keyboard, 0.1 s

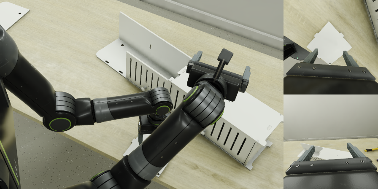R 230 611 628, 38 29 88, 92 0 -40, 110. L 97 1026 674, 0 100 0, 99 0 13, 84. Camera 1096, 4 76 65, 100 -5 0

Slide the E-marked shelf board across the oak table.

L> a1 f7 s1
